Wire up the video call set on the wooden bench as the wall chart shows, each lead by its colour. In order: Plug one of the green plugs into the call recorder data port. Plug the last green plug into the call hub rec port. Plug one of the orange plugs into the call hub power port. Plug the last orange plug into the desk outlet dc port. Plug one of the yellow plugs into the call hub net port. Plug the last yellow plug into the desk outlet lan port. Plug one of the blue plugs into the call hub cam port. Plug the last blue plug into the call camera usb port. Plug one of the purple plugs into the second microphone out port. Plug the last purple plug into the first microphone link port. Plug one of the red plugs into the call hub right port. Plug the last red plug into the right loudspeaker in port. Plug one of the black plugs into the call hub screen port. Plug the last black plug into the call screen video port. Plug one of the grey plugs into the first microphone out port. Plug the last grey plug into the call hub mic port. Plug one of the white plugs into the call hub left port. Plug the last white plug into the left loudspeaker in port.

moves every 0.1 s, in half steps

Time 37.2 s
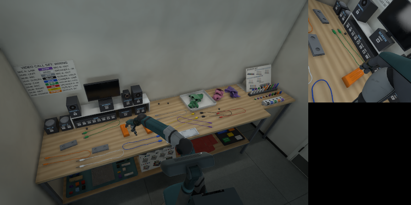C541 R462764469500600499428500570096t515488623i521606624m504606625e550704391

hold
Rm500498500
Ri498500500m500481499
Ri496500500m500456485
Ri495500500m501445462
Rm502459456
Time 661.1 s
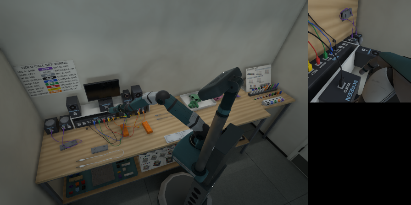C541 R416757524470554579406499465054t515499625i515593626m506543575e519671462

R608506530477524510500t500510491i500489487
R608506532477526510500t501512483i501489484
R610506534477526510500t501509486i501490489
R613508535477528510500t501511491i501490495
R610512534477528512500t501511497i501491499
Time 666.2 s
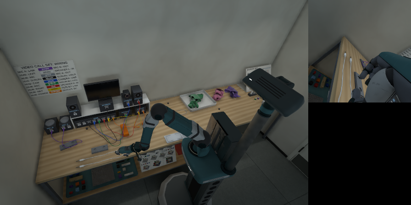C541 R446789426465592515406465495014t517526607i517568608m506543575e512664420

B500500538
B500500530
R500500500 B500500522
R500500502 B500500513
B499500505
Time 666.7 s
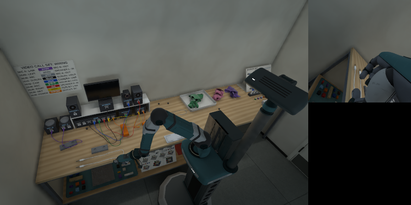C541 R446789411464592512407465486014t517526607i517568608m506543575e512664412

B494500500
B485500499
B474500499
R502496502 B464500499
B456500500
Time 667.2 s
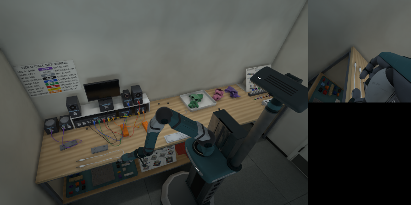C541 R455789414464592512407465486014t517526607i517568608m506543575e521664415

B449500500
B442500500
B436500499
B433500499
B430500499
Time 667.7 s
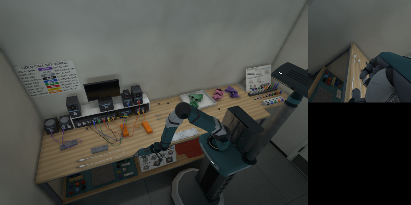C541 R484789425464592512407465486014t517526607i517568608m506543575e550664426

B430500500
B431500500
B432500500
B435500499
B441500499
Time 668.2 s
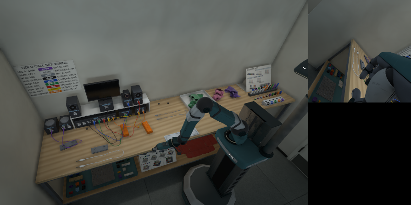C541 R518789438464592512407465486014t517526607i517568608m506543575e584664439

B447500499
B455500500
B462500500
B471500500
B481500500
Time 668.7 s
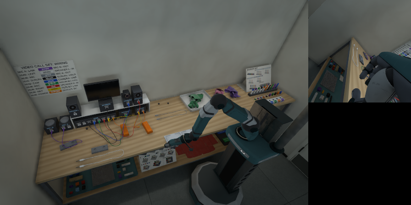C541 R540789446464592512407465487014t517526607i517568608m506543575e606664447

B491500500
hold
hold
hold
hold
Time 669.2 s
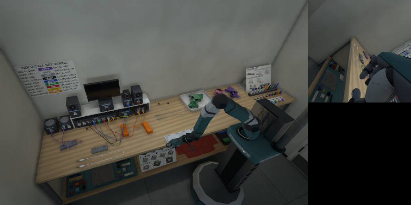C541 R542789447464592512407465487014t517526607i517568608m506543575e608664448

R499504536492514499500
R497510571482528499500
R494512596478536499500
R496512604476538500500
R496512608476540502500
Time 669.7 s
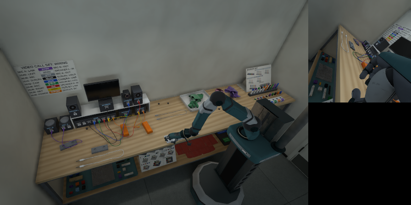C541 R541792464466594506407466514014t517526607i517568608m506543575e607666458

R496512610476540502500
R494514610476538504500
R495514612476538504500
R497512612476538504500
R499512611477538506500
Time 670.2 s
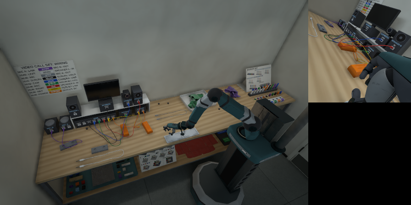C541 R539795492464593496420472553014t517526607i517568608m506543575e608671473

R499512611477538508500
R498514609479536507500
R496514610479536507500
R496514610479536509500
R498514609479534509500
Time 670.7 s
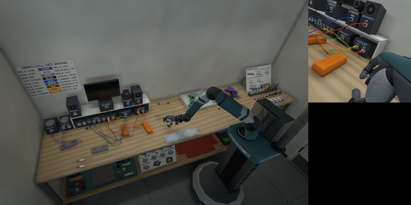C541 R537799520455589489444482581014t517526607i517568608m506543575e610679486

R498514609479534511500
R498514608479534511500
R498516608479532511500
R500520607481532511500
R499524599483530511500
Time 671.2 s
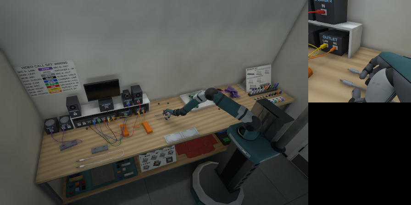C541 R535803548444582488473495596014t517526607i517568608m506543575e613690497

R501530571489520508500
R502536538495510505500
R502524514498504502500
R503508506
hold
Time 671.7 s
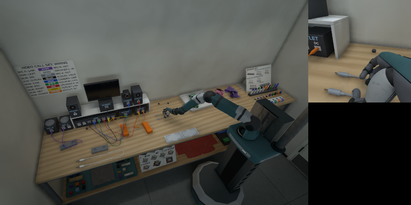C541 R534809558439579489482500598014t517526607i517568608m506543575e614699501

hold
R479510493502494498500
R457520484501490496500
R446528480501488494500
R446528480501488494500
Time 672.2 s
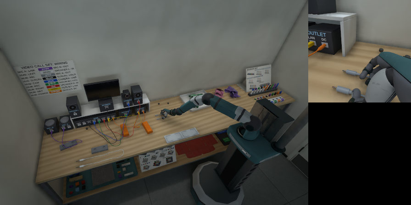C541 R527813555442581486477500597014t517526607i517568608m506543575e611705500

R463526485501492496500
R480526491502496498500
R493526497
R500526500
R500514500
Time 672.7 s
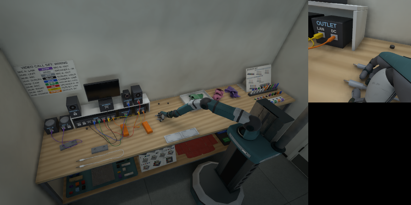C541 R522820553445582484473500596014t517526607i517568608m506543575e610714498

R500504500500500500500
R500502500m500500499
hold
Rt500505500i500495500
hold
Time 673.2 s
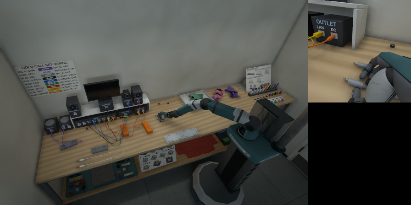C541 R522820553445582484473500596013t517527607i517567608m506543574e610715498

Ri501495500
Ri501495500
Ri501495500
Rt500502500i501495500
Rt499503500i500495500
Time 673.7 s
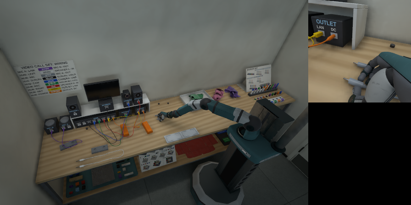C541 R522820553445582484473500596004t518532607i519559608m506543574e610715498

Rt499504500i500495500
R500502500t500502500i499500500
Rt500502498i501497498
Rt500505496i501494496m500500497
Rt501507496i502492495
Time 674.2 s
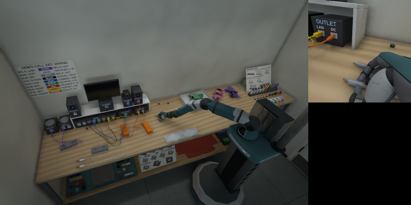C541 R522820553445582484473500596001t518534606i519556607m506543573e610715498

Rt500505497i501494497m500500497
Rt500502499i501497499m500500497
Rt500501499i500498499m500500497
Rm500500497
Rm500500497
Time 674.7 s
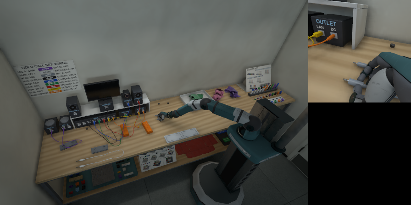C541 R522820553445582484473500596001t518534606i519556607m507543568e610715498

Rm500500497
hold
Rm500501498
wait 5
R500480500
R500460500
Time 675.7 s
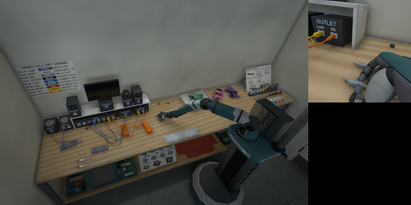C541 R522820553445582484473500596001t518534606i519557607m507544564e610713498

R498450500i501496498
R500456500
R498474500
hold
hold
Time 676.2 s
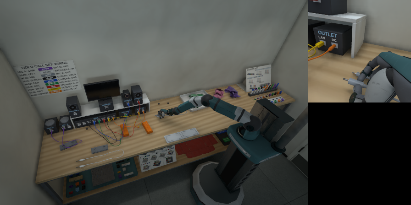C541 R522811553445582484473500596001t518534606i519556607m507544564e610705498

hold
R504466501499504504500
R507428503495508509500
R509398503494512513500t500502499m500501499
R509384503492514515500t500503498i501495497
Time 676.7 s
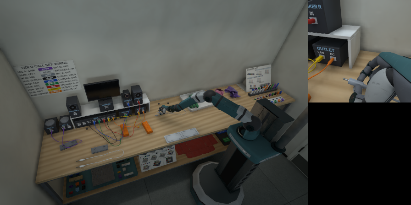C541 R523795554438577486479501598001t518534606i519556607m507545564e612694497

R507376503491516518500t500504498i501494497
R507376503491516518500t500505497i501493496
R509376503490514516500t500506497i501492496
R507374503490514516500t500507496i501491495
R505376503491514518500t500507497
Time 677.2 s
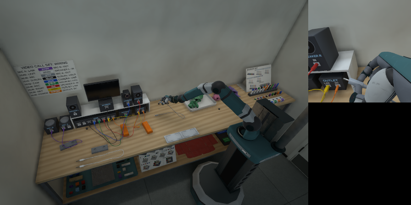C541 R525761555425565489492508599001t518535606i519556607m507545563e620670492

R505378503493512517500t501509496i502490495
R503376504493512517500t501507497i502491496m500500499
R500376502493512519500t500504499i501494498
R500378502493510519500t500503499i501495498
R498378502493510519500
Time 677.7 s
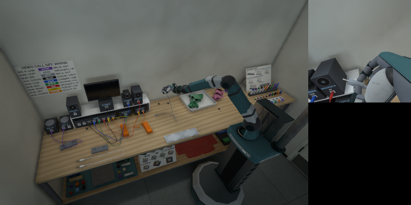C541 R525728556414550493501514599001t518534607i519555608m507545562e629654485

R496374503493510519500t500504498
R496376503493508519500
R496376503493508519500
R496378503493508519500
R496376503493508519500
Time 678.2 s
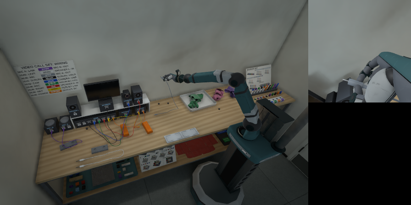C541 R524694557406534498505521598001t518534606i519555608m507545562e638645478

R496378501493506519500
R498378500493506519500t501506497i501494496
R500380500494506517500t501507497i501493496
R500384500494504515500t501508496i501492495
R500390498496504513500t501509496i501491495
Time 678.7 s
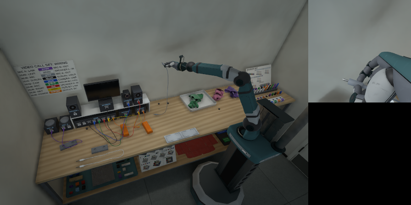C541 R524665557402520501506528596001t518534606i519555608m507545562e643640474

R502394498496502511500t501508496i501492495
R503394495498502510500t501509496
R503394495497502509500t501510495i502491494
R505394493497502507500
R512402484497500505500t501508496i502492495
